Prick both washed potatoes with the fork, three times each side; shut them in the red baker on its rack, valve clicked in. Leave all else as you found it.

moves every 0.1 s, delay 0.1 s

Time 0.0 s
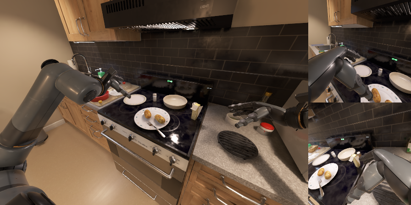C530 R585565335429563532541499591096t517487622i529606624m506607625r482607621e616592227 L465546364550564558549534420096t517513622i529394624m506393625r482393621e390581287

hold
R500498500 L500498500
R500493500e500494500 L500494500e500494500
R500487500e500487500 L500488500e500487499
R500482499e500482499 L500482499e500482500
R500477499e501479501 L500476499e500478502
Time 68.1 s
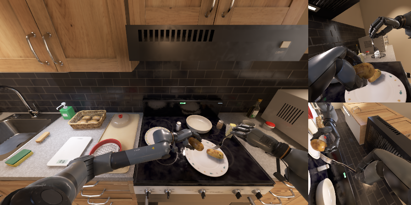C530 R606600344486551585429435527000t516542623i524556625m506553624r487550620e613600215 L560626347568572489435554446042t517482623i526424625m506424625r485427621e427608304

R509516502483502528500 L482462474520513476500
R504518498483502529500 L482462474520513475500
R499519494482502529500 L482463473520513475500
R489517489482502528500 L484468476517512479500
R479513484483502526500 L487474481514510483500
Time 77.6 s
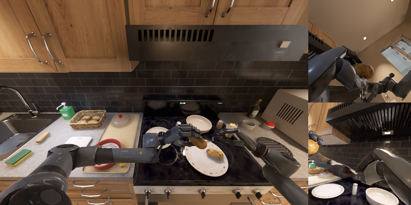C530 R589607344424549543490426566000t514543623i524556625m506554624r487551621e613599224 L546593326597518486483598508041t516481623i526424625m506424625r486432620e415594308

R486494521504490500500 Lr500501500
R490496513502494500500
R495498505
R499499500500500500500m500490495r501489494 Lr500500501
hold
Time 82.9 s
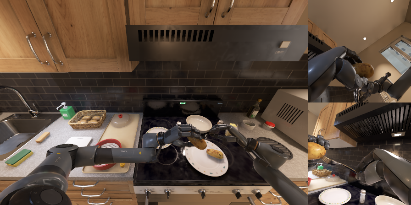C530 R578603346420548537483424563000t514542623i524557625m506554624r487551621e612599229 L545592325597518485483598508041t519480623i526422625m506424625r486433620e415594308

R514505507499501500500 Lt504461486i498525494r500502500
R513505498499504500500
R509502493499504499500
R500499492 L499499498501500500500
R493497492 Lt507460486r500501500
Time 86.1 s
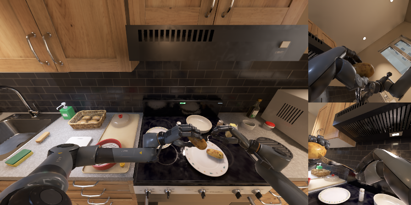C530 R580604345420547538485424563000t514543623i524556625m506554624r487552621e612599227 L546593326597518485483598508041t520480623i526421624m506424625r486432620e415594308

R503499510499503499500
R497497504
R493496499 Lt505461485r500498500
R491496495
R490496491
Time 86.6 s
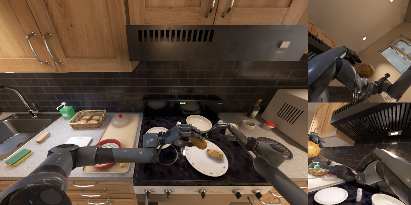C530 R581604349421548539486425564000t514543623i524556625m506554624r487552621e612598231 L546593326597518485483598508041t518480623i526422625m506424625r486433621e415594308

R491497492 Lt506461485r500504499
R492497494
R493497496
R493497497 Lt502462486i498527494r500498501
R493497497
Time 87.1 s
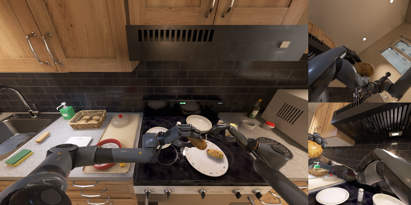C530 R579603346422548540486425564000t514543622i524556625m506554624r487552621e612599227 L545592325597518485483598508040t523479623i526421625m506424625r486434620e414594308

R493497496
hold
R492497496
R491497496
R491497496 Lt498463486
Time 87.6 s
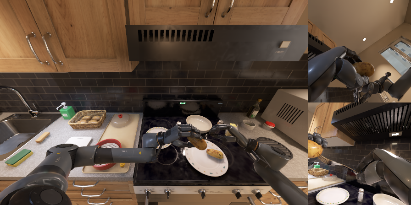C530 R578603346422548540486425565000t513543622i524556625m506554624r487552621e612599226 L545592325597518485484598509040t523479623i527420625m506424625r486432621e414594308

R492497496
R492497496
R491497495
R491497495
R491497496
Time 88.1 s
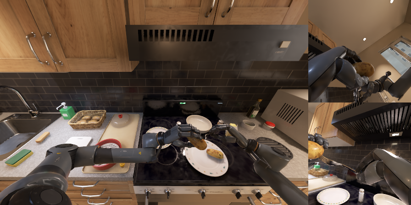C530 R577602345422548540487425565000t513543622i524556625m506554624r487552621e613599225 L545592325597518485484598508040t522479623i527420625m506424625r486432621e414594307

R491497496
R491498496
hold
hold
R496499500
R501501504
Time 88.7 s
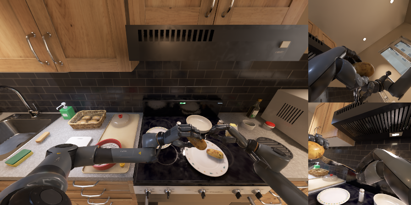C530 R577602345422548540487425565000t513543622i524556625m506554624r487552621e613599225 L545592325597518485483598508040t522479623i527420625m506424625r486432621e414594307

R508504510
R514505513
R514500510502501497500
R511493504504503494500 Lt506461486i498525494r500502499
R509481499508504488500
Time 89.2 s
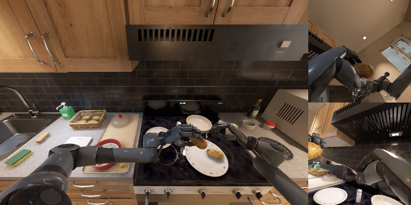C530 R582603349423549541484424562000t514542623i524556625m506554624r487552621e611598230 L547593326597518485483598508041t516480623i526422625m506423625r485431621e415595307

R505472495512504484500
R503475495510503487500
R501486497506502492500 Lt507461486r500502500
R496494496
R492498494
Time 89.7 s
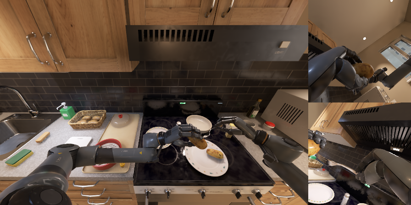C530 R584593348437557553471420552000t514542623i524556625m506554624r487552621e616594227 L546593326597518486483598508041t519480623i526422625m506424625r486433621e415594308

R490500492 Li498526494r499497500
R490499492
R490499493
Lt503460485r500505499
R492501497
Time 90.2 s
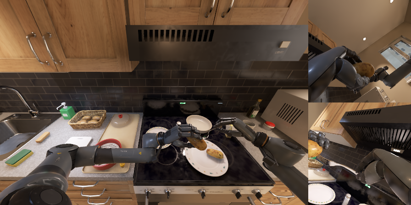C530 R581592346437557553472420552000t513542622i524556625m506554624r487552621e616594223 L545592325597518485483598508040t523480623i526422625m506425624r485430621e414594308

R492501497
R492500496 Lm500511497r500497501
R491499496
R490500496 Lt500461486r500495501
R490500495 Lt497461486i498527493m500511496r500499500
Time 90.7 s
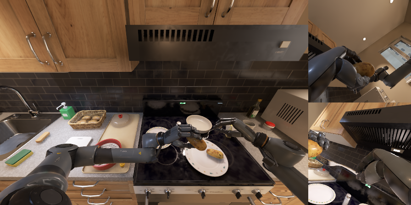C530 R581592345437557553472420552000t513543622i524556625m506554624r487552621e616594222 L545592325597518485483598508040t525480623i526422625m506426624r486432621e414594308

Lr500502499
R492500496 Lr500504499
R491501496
R490501495
R490501495 Lr500497501
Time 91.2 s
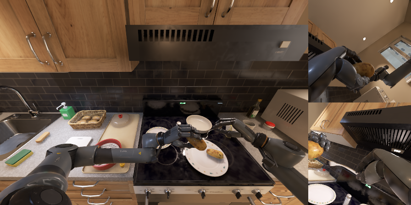C530 R580592345438557554472420552000t513543622i524556625m506554624r487552621e616594221 L545592325597518485483598508040t523480623i526422625m506426624r486434620e414594307

R490501495
R490501495
Lr500500499
hold
Lr500503499
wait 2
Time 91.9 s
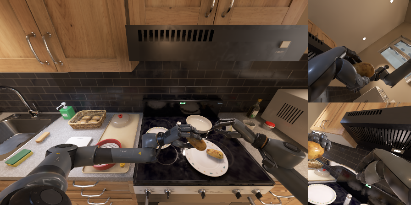C530 R579592344438557554472420552000t513543622i524556625m506554624r487552621e616595221 L545593325597518485483598508040t523480623i526422625m506426624r486433620e414594307

R496500500
R502500504 Lr500498501
R511501510
R519502515
R522503517 L500499500
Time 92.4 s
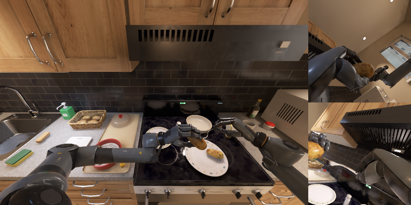C530 R581592346436556552471419552000t514543623i524556625m506554624r487552621e616594224 L546593326597519485482598508041t519480623i526422625m506424625r486433621e415594308

R522504516 L495498500500499499500t506462486i498526494m500515496r500503499
R513502509 L486497507499496500500
R503500503 L478495516497493501500
L466492527495488502500t507461486m500514496r500501500
Rt505536479 L457490536492483503500
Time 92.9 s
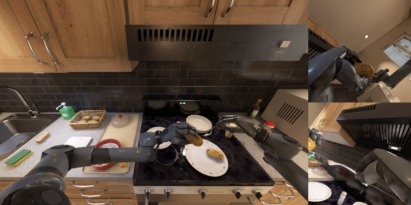C530 R588594352436556552471419552000t516543623i524556625m506554624r487552621e614593231 L543592329598519489482598506041t518480623i526422625m506424625r486433620e410593305

L457493540489478502500
R502500500501500498500 L462498541487475501500r500498500
R508499502505499495500 L465507541485475501500
R513497504509498491500 L463515541483476502500
R516496506513498487500 L456520538480479503500t505461486i498526493r500503500
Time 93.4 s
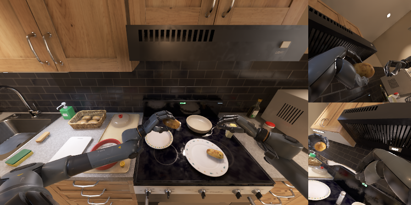C530 R590594352438557553469419550000t515543623i524556625m506554624r487552621e615592232 L522590351595524521480596479041t521481623i526422625m506425625r486433620e398597287

R518496507516497484500 L448521534478483504500
R517497505517496483500 L442519526477488504500
R516498503517496482500 L437517520474491503500r500496501e495503470
R515498501517496483500t504536479 L435515512471492501500e488493473
R514499499517496483500 L433514503469493499500e479479475
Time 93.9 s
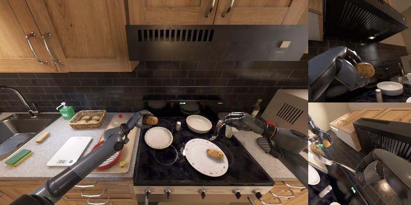C530 R600592356452556567442422522000t515543623i524556625m506554624r487552621e614589238 L491601370582546534486574434041t522481623i526422625m506425625r486434621e398608265

R512501497517497483500 L435514493470494500500r500500499
R510502495517497482500 L438517485472495503500r500503499
R509505493516497482500 L442523478479498507500e483472472
R509507492517496483500 L445529473487500511500r500504499
R508510492517496483500 L448532471493502513500r500501500
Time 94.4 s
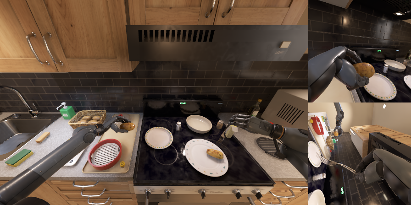C530 R607593355464546581418444495000t515543623i524556625m506554624r487552621e614588239 L457612365577562514492531405041t522481623i526422625m506425625r486433620e387593251

R507512491517496482500 L450533470497504514500r500498500
R507514489517496483500 L452532470500505515500
R506516488516496483500 L454531471501505514500
R505516490514497485500t503536479 L463525478500504511500t505461486r500503500
R504513492511498489500 L474518485499502508500
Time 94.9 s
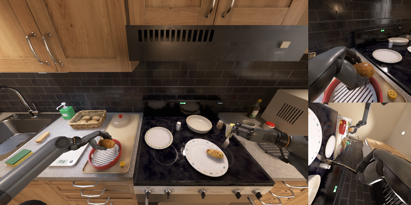C530 R611599350470530590406474477000t515543623i524556625m506554624r487552621e615591235 L432628350561579507480523405041t522481623i526422625m506425625r486432620e387590234

R502508496506499494500 L486510493499501505500
R501504499 L494504498t503461485r500496501
L499501500
hold
R500499499 Lr500500499
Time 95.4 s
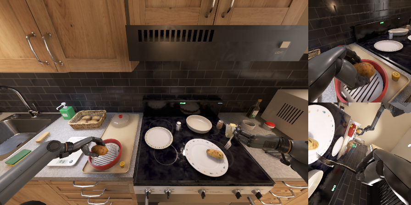C530 R612603348471522593404492472000t514543622i524556625m506554624r487552621e614592232 L421635345553585504475520405040t524481623i526422625m506426625r486432621e388590231

Lt502461486r500503499
hold
Lr500504499
L500502499r500501500
L501507498t502461486r500498501
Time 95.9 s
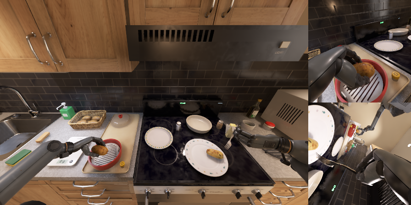C530 R612603348471522593404491472000t514543622i524556625m506554624r487552621e615592232 L421635345553585504475520405040t524481623i526422625m506426625r486433620e388589232

L501512498
Rt502535479 L501514498r500497501e501502500
L501515498e501502500
L500516499
L500516500
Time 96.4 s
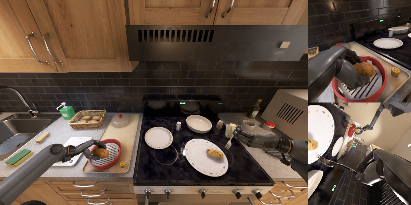C530 R612603348471522593404491472000t514543622i524556625m506554624r487553621e615592232 L422641344553585504475520405040t524481623i526422625m506426625r485431621e388591232

L500516500t502461486r500501499
L500513500
L500508500
L500504499t500479495i499514498m500506498
Lt501500500i500501500m500501500r500499501
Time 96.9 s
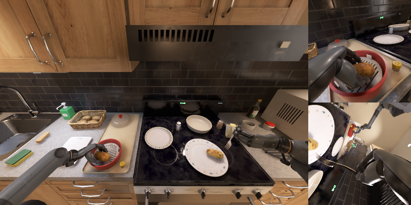C530 R612603348471522593404491472000t514543622i524556625m506554624r487553621e615592232 L422649344553585504475520405040t524481623i526422625m506426625r486432620e390594233

Lt500501500i500499500m500499500r500498501
Lt500501500i500499500m500499500r500497501
L500500500t500501500i500498500m500498500r500497500
Lt500502500i500498500m500497500r500497500
Lt498507500i501494500m500494500r499490500
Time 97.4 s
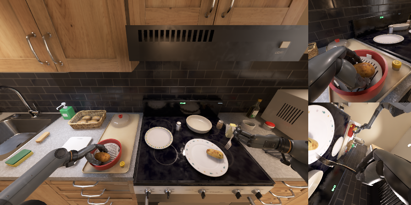C530 R612603348471522593404491472000t514543622i524556625m506554624r487553621e615592232 L422649344553585504476520405045t524484624i527420625m506424625r485430621e390594233

Lt495506500i500496500r499490500
Lt495503500i500499500m500498500
Lt495499500i500503500
Lt496499500i500504500
hold
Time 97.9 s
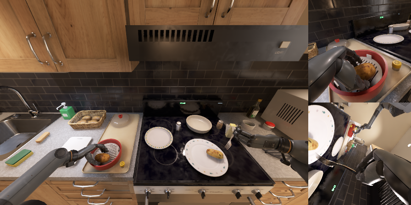C530 R612603348471522593404491472000t514543622i524556625m506554624r487553621e615592232 L422649344553585504475520405055t519489624i527416625m506418625r484419621e390594233

Lt499499500
hold
L500497500
L499493500
L498483500
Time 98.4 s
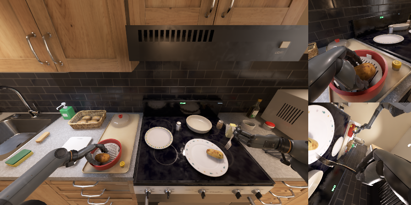C530 R612603348471522593404491472000t514543622i524556625m506554624r487553621e615592232 L422649344553585504476520405052t516488624i527419625m506419625r484419621e390594233

L497470501
L500463503t500506500i501494500m500495500r500495500
L505462505500501500500t500509500i501491500m500491500r499491500e492486501
L515461510500501498500e491487509
L528461516499502496500e490489518
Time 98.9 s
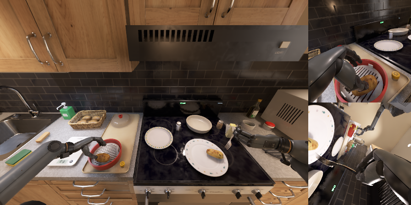C530 R612603348471522593404491472000t514543622i524556625m506554624r487553621e615592233 L422633345553585504475520405061t516492624i527414625m506414625r484414621e387589232

L540461521498503494500e490491528
L547462523497504492500e491493536
L554467524498504493500
L560475523499505495500
L565483521501505496500
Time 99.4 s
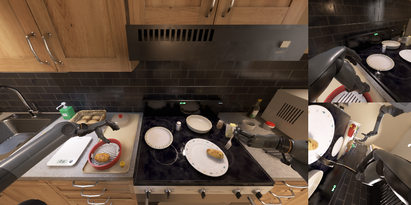C530 R612603348471522593404491472000t514543622i524556625m506554624r487553621e615592232 L441614354561579498472519406070t516496624i527410625m506410625r484410621e382583248

Rt501535480i498479490 L567490517503505497500
L567495514503504497500e505486548
L563499513502503496500
R500500500501499500500 L561503513501503494500
L559507513498502494500e524524541
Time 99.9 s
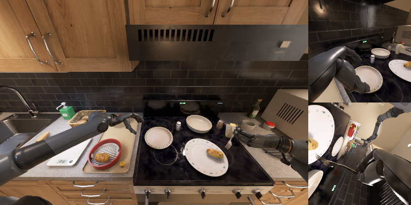C530 R612603348471522593404491472000t513543622i524556625m506555624r487553621e615592232 L481607365566575493464523409070t516496624i527410625m506410625r484410621e384576276

L561506510496502496500
L565502503497503499500
L566492495502504505500
L561479488509504512500
L554477492512500513500
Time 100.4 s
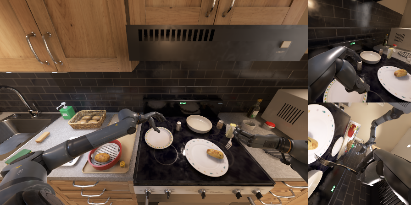C530 R612603348471521593404492472000t512543622i524556625m506555624r487554622e615592232 L515608367566574486459520411070t516496624i527410625m506410625r484410621e401590297

L547487505511494509500
L547504514506490505500
L553522516501490501500
L558534509498493499500
Rt504535480r501491496 L559538499497496499500
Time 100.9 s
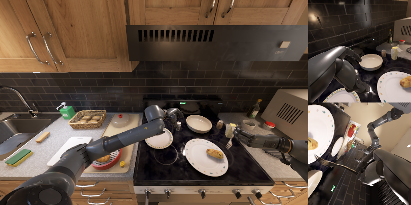C530 R612603348471521593404492472000t512543622i524556625m506555625r487554622e615592233 L539604370555584502463526411070t516496624i527410625m506410625r484410621e429600312

L560538489497498500500
L558536482498500500500e550513494
L557534476498501500500e547509492
L556533470499502501500e546508489
L550528469499503502500e541506488
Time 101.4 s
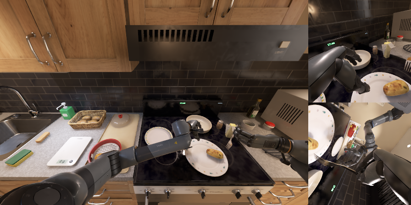C530 R612603348471521593404492472000t512543622i524556625m506555624r487554622e614592233 L574625365555584500467521408070t516496624i527410625m506410625r484410621e457609310

L541522471500503501500e533503489
L528515479500503501500e522500492
L514508488e510498498
Le502498502
L499500500
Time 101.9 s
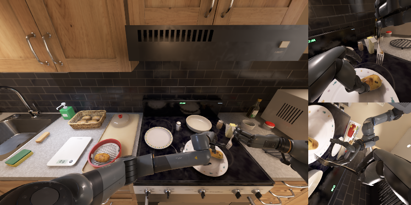C530 R612603348470521593404492472000t512543622i524556625m506555624r487554622e614592233 L593635352552585497462520409070t516496624i527410625m506410625r484410621e472609306

L500500500
hold
Rt505535480m500487493
R499501500 L500502499t501499500i500499500r500503500
R497502500500501500500 L501506499t501492500i500503500m500502499
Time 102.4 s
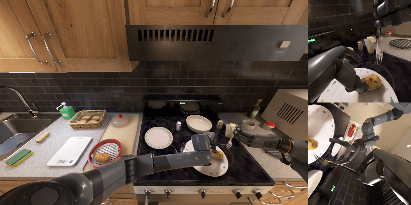C530 R612603348470521593404492472000t512543622i524556625m506555624r487554622e614592233 L593635352552585497463520409070t516496624i527410625m506410625r484410621e472609306

R493506501499501502500 L503513498t500498500i500501500r500502500
R489511502499501503500 L506522497t500494500i500503500r500501500
R487514503499501504500 L508528497t500502500m500501500
R488514503499501504500 L508529497500501500500
R490511502500501503500 L507525497
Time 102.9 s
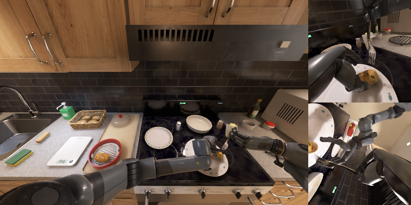C530 R609607348471521593404488473000t512543622i524556625m506555624r487554622e613595232 L596643351552585497462520409063t517491624i527412625m506412624r484412621e476611303

R495506501500501502500 L504517498
L502509498
hold
hold
hold
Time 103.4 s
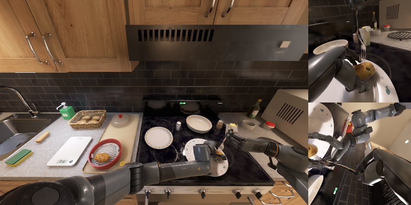C530 R605611349472521594405484475000t512543622i524556625m506555624r487554622e611598232 L598652350552585497462520410064t517494624i527413625m506412624r484413621e479612300

L500501500e499498502
Rt506535480r501490495 L500503500
R499500500 L500504500
L500505500
L500500500
